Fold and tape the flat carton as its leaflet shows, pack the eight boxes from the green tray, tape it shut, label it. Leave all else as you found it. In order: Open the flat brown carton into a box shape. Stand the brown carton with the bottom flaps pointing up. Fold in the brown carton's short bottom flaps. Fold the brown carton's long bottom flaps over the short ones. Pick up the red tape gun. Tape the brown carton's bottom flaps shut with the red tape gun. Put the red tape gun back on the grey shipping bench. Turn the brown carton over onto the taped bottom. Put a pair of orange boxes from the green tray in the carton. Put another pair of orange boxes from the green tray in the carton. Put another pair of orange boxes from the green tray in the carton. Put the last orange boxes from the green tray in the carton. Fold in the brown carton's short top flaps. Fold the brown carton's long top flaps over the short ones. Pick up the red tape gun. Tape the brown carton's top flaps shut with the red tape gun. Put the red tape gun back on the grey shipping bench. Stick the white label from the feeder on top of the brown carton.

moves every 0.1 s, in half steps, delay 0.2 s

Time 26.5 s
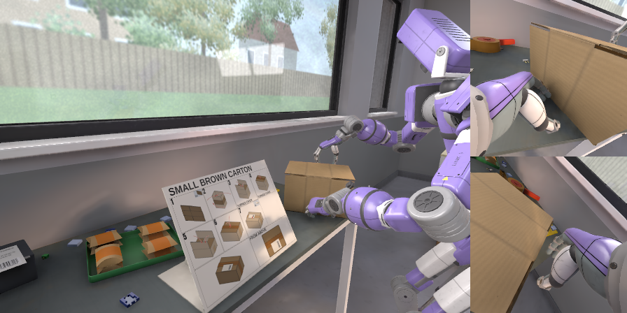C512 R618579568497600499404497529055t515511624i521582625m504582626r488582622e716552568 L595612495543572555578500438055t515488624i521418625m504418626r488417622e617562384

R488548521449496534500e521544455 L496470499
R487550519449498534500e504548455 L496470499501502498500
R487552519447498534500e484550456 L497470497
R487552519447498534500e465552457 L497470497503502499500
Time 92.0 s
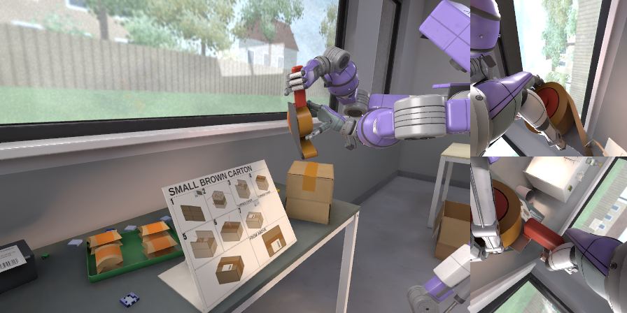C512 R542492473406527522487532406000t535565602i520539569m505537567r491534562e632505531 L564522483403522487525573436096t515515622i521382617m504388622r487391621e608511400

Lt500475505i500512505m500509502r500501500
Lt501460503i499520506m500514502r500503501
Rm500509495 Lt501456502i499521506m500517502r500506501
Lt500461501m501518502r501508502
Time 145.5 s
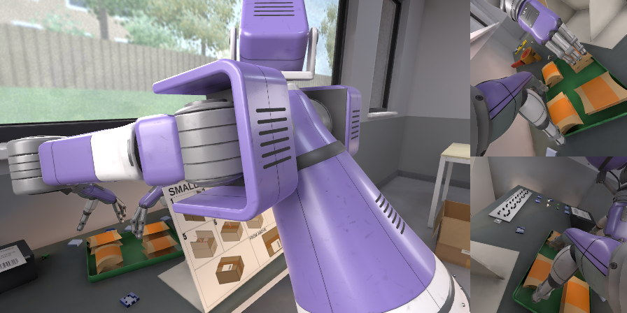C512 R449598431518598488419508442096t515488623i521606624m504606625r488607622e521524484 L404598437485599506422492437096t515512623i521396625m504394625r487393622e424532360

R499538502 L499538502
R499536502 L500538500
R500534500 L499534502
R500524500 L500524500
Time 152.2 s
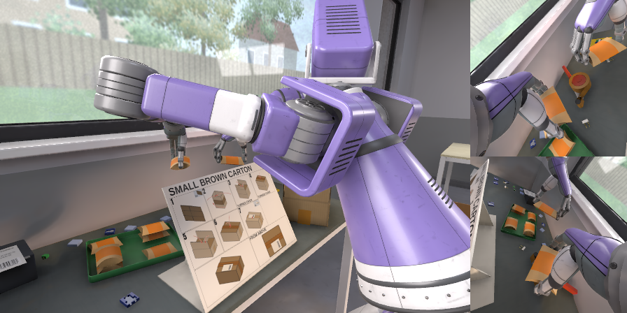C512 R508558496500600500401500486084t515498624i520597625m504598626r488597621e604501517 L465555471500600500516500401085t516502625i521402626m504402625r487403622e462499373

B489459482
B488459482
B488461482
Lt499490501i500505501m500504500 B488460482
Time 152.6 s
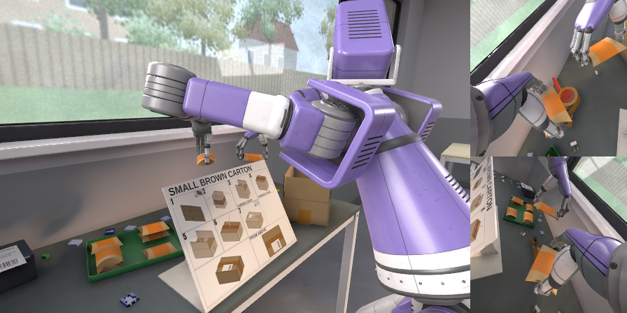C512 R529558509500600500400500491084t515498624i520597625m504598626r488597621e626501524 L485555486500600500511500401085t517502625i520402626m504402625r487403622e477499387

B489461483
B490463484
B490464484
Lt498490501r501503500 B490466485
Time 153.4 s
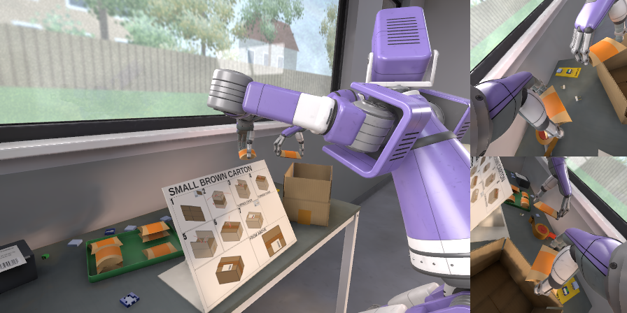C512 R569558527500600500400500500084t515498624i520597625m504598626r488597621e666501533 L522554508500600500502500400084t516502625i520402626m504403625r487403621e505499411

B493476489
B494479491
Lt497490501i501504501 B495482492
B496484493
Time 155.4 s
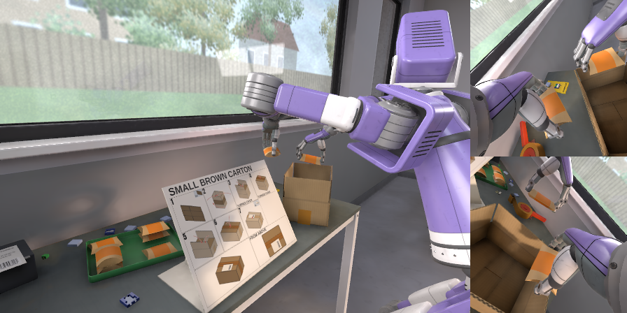C512 R589569534497599515405493532084t515498624i521597625m504598626r488597622e684504539 L544554520500600500496500400085t516502625i521402626m504403625r487403622e522499424

R502610501492504480500e454540504
R503608499492502480500e454544502
R504610500492502480500t499512501i499492501m501498500r500498500e453550500
R503596499495502483500e456546497
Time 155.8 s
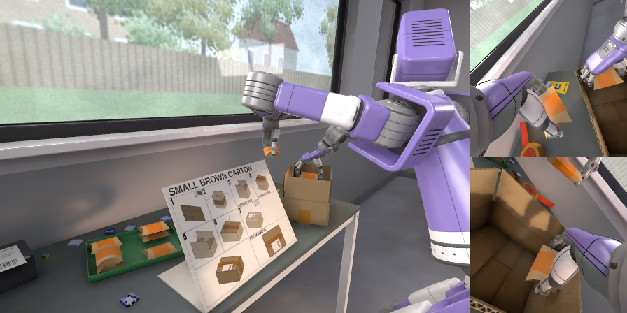C512 R590592534511599510407507535084t515498624i521597625m504598626r488597622e675514540 L544555520500600500496500400085t516502625i521402626m504403625r487403622e522499424

R501584498496502488500e463542495
R501566498
R500546500499500497500 Lt498490501r500503500
R502524501
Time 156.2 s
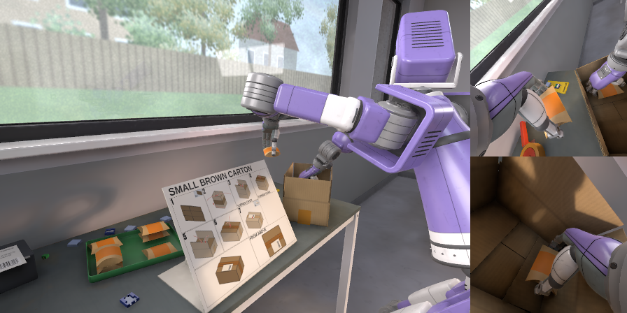C512 R591610533521598507408517536084t515498624i521597625m504598626r487597622e667522539 L544555520500600500496500400085t516502625i521402626m504403625r487403622e522499424

R500508500
hold
hold
R500500500t500509501i500494501m500499500
Rt500503500i500498500r500499500
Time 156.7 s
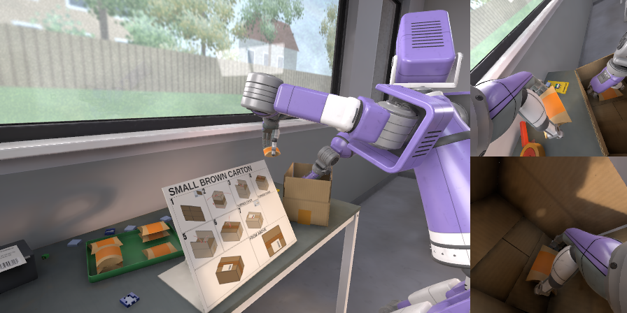C512 R591613533521598507408517536086t515497624i521598625m504598626r487597621e667524539 L544555520500600500496500400085t516502625i521402626m504403625r487403621e522499424

Rt500499500i500501500m500501500r500501500
Rt500499500i500501500m500502500r500502500
Rt500499500i500502500m500503500r500503500
Rt500498500i500502500m500503500r500503500
Rt500494500i500505500m500505500r500505500
Rt500492499i500506499m500506500r500506500
Rr500505500
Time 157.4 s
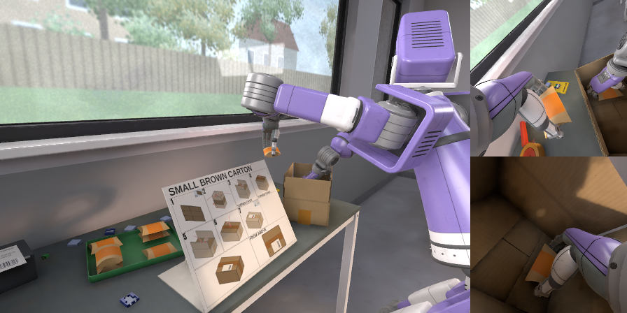C512 R591613533521598507408517536093t514493624i521602625m504602626r487602622e667525539 L544555520500600500496500400085t516502625i521402626m504403625r487403621e522499424

hold
hold
Rt501500500
hold
hold
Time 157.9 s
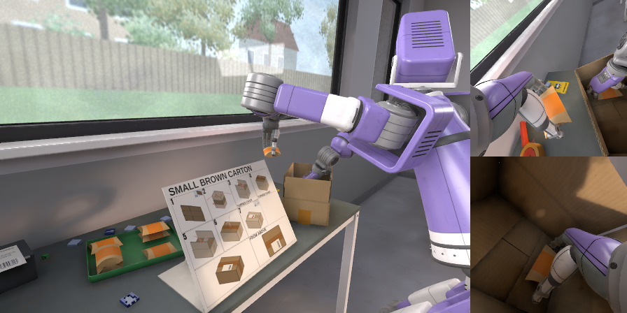C512 R591613533521598507408517536096t515488623i521602625m504606626r487607622e667525539 L544555520500600500496500400085t516502625i521402626m504403625r487403621e522499424

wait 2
R500492500
R500452500
R500408500e515438506 L503500497500496500500
R500384500e520424503 L523506485500476504500
R500380500e522422499 L545512472499452508500t500490501i499504501m500504501r500504501
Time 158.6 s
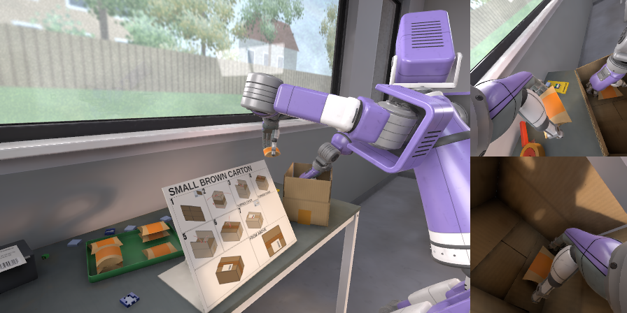C512 R591604534521598507408517536096t515488623i521602625m504606626r487607622e668518539 L545555520500600500497500400085t516502625i521402626m504403625r487403621e522499424

R500380500 L557514466500440511500
R499384502500500500500 L557516466501438509500
R498388506497498501500 L555514467503438510500
R498398512493492506500e531456492 L555514467503438510500i500503500r501502500
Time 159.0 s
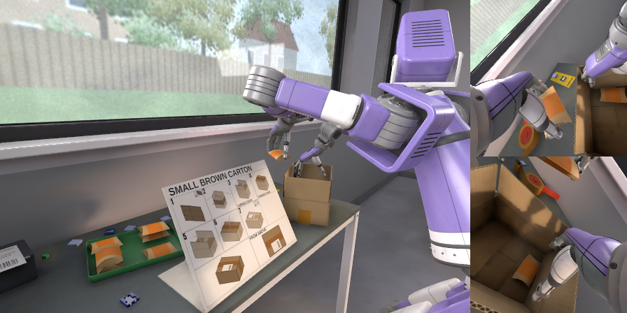C512 R591579534521598507408517536096t515488623i521602625m504606626r487607622e673504539 L555557513494600499535501406085t516503625i520402626m504403626r487404622e524494429

R496420528486480516500e546480496 L555514467500438511500
R494444545478470526500e555514501 L555514467500438511500
R494464551477468528500e547536505 L556516470501440509500
R494478545480472525500 L555522467499440508500e572488595
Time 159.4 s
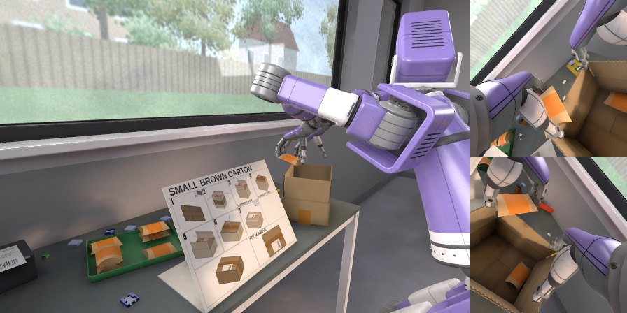C512 R589561538510599500403510522096t515488623i521602625m504606626r487607622e682499538 L565560506487599497571507430085t516503625i520403626m504403626r487403622e532491446

R497488525490484515500 L546532472497448503500e571490580
R499496508 L536548477494458498500e542522558
L520574486493474491500
L508594495493490485500
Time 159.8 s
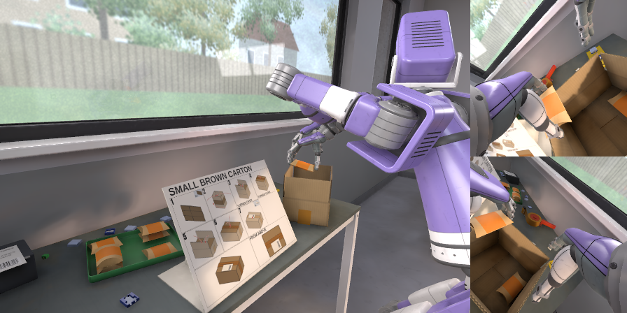C512 R588558544498600491400499509096t515488623i521602625m504606626r487607622e687505539 L575567500487599491592509461085t516503625i520403626m504403626r487403622e544492462

L503606499492498480500
L503606499492498480500
L503606499492496480500t498489501i501503501r500503500e487564500
L503604499494496481500e494562500
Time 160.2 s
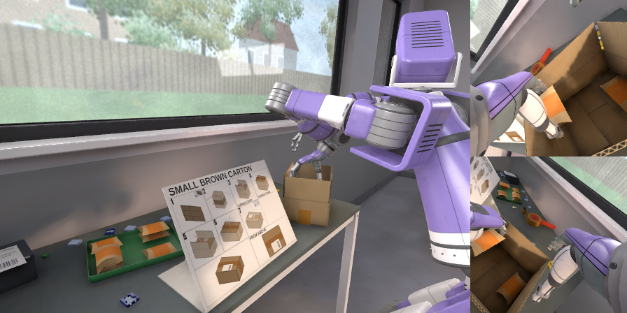C512 R588558544499600491400499509096t515488623i521602625m504606626r487607622e686505539 L577588499499599485594496466085t516503625i520403626m504403626r487403622e542507465

L501590498495498485500
L501576498496500488500
L500558500
L500542500
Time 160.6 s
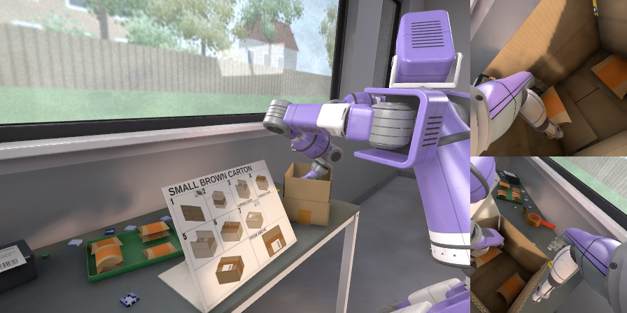C512 R588558544499600491400499509096t515488623i521602625m504606626r487607622e686505539 L578607499511598481593483468085t515502625i521402626m504403626r487403621e541519465

L502524501
L500508500
hold
hold
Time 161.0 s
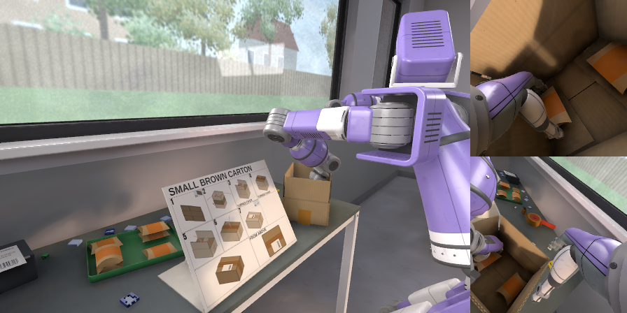C512 R588558544499600491400499509096t515488623i521602625m504606626r487607622e686505539 L578613499512597481593483468085t515502625i521402626m504403626r487403621e542523465

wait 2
Lt500494501i500502500m500502500r500502500
Lt500499500i500501500m500501500r500501500
Lt500501500i500499500m500499500r500499500
Lt500501500i500498500m500498500r500498500
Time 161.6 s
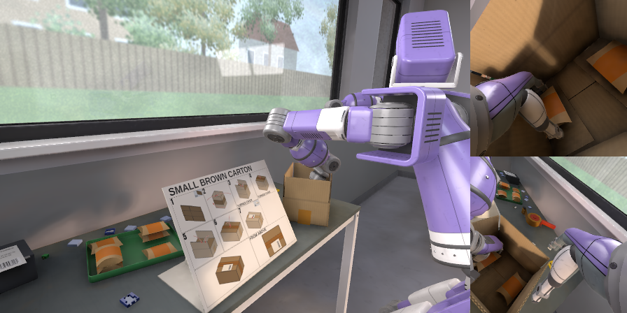C512 R588558544499600491400499509096t515488623i521602625m504606626r487607622e686505539 L578613499512597481593483468086t516503625i521402626m504403626r487403621e542523465

Lt500501500i500497500m500497500r500497500
Lt500502500i500497500m500497500r500497500
Lt500507499i500494498m500494500r500491500
Li500496499m500494500r500494500
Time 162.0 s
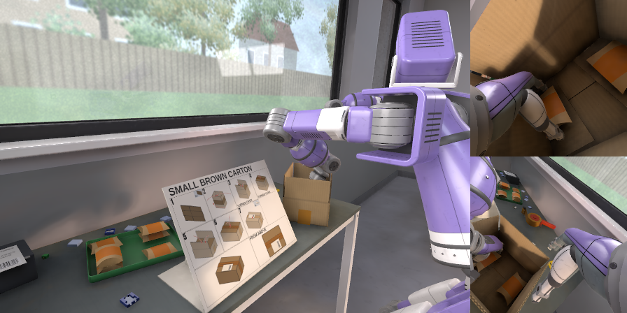C512 R588558544499600491400499509096t515488623i521602625m504606626r487607622e686505539 L578613499512597481593483468091t515505624i521398626m504400626r487400621e542523465

Lr500495500
hold
hold
hold
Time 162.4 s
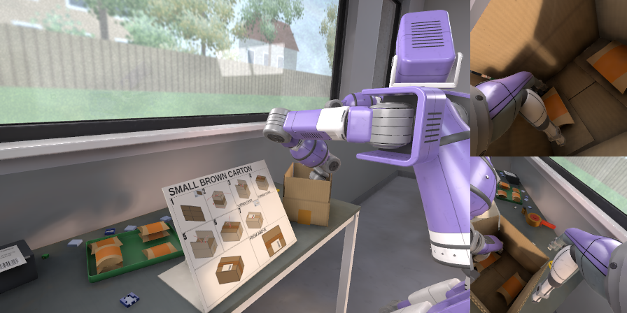C512 R588558544499600491400499509096t515488623i521602625m504606626r487607622e686505539 L578613499512597481593483468096t515512623i521395624m504394626r487393622e542523465

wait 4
L500482500
L500440500e491456495
L499404502e490430492
L500390500
L500388500
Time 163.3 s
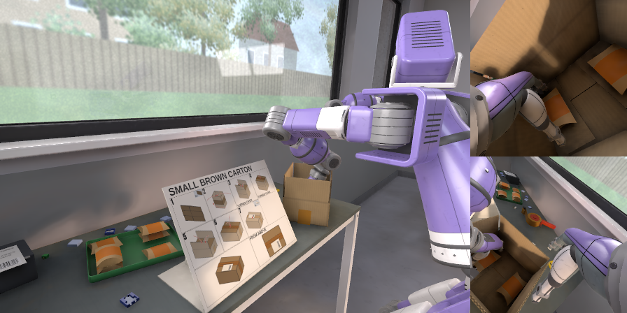C512 R588558544499600491400499509096t515488623i521602625m504606626r487607622e686505539 L578605499512598481593483468096t515512623i521395624m504394626r487393622e540515464

L500388500
Re502500501 L499390502e495434479
L497392501e496434475
R501502496501500498500 L486402508502506501500e496440471
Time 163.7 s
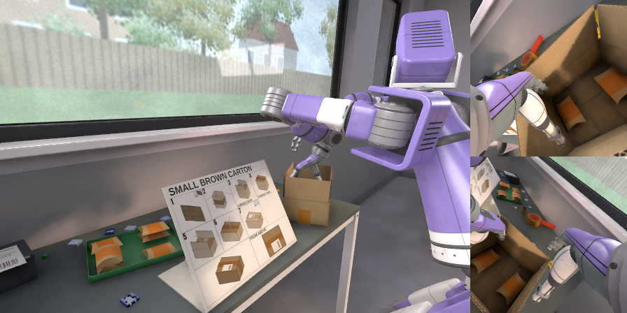C512 R588558544499600491400499509096t515488623i521602625m504606626r487607622e686505539 L578581499512598481593483468096t515512623i521395624m504394626r487393622e538501459

R504502489503498499500 L459426523508518503500
R505500481504498500500 L435450538511530504500
R506502477506498500500 L417466546516538504500
R507500475506498500500 L411472550518542504500
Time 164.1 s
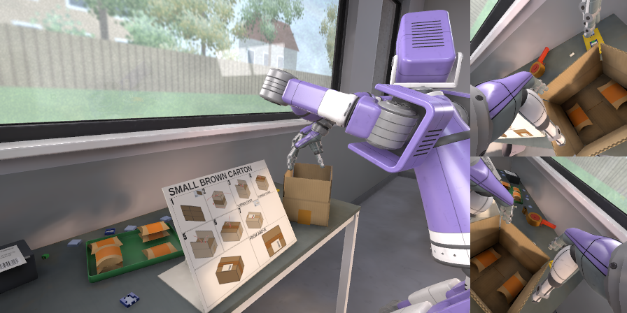C512 R589558543499600493400500508096t515488623i521602625m504606626r487607622e687504538 L572563502509598484590485459096t515512623i521395624m504394626r487393622e534493450

R507500475507498498500 L406474553518544504500e464508431
R506500477507498498500 L411476550517540506500
R506500479506498500500 L423478542515534506500
R506500485 L447486529511524504500
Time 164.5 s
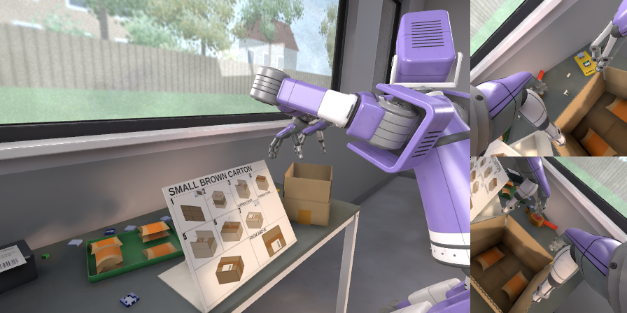C512 R590558538500600498400500507096t515488623i521602625m504606626r487607622e689503538 L553557513503600494574494433096t515512623i521395624m504394626r487393622e527494437

L474494514506512502500
hold
L499500502
hold
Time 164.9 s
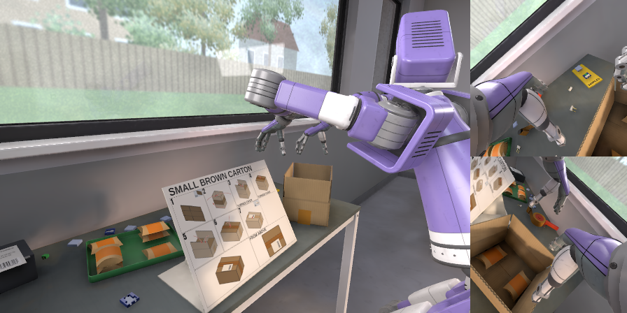C512 R591558535499600500400499507096t515488623i521602625m504606626r487607622e690503538 L544554518500600499564500423096t515512623i521395624m504394626r487393622e525496432

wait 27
B500501501
B501504502
B502507503
R498500499501500498500 B503510504
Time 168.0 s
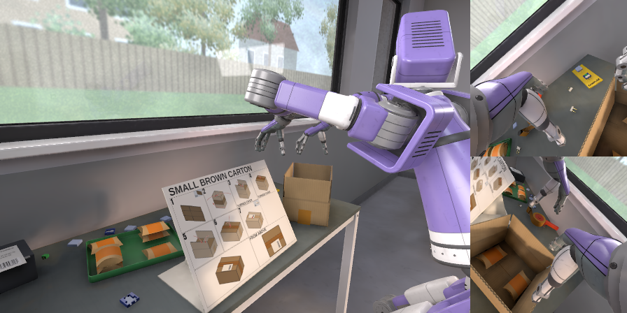C512 R591558535499600500400499506096t515488623i521602625m504606626r487607622e689503538 L544554518500600500564500423096t515512623i521395624m504394626r487393622e524496432

B503513505
B504516507
B505518508
B505521509
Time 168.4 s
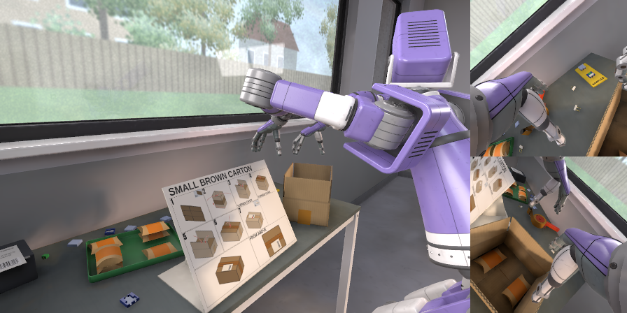C512 R585558533500600500400500505096t515488623i521602625m504606626r487607622e682503537 L538554515500600500565500424096t515512623i521395624m504394626r487393622e519496428

B506524510
B507526512
B507529513
B507530514
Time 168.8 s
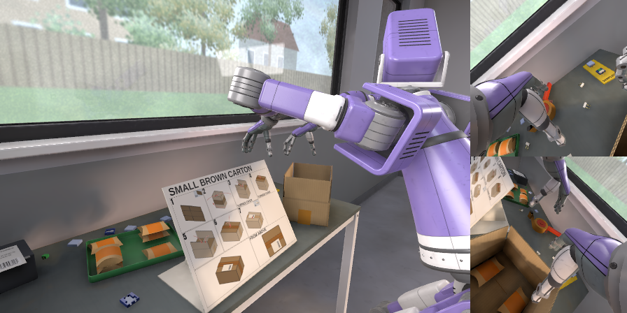C512 R573558528500600500400500502096t515488623i521602625m504606626r487607622e669502534 L526554509500600500567500426096t515512623i521395624m504394626r487393622e509496421

B508532514
B509534515
B509536516
B509538517
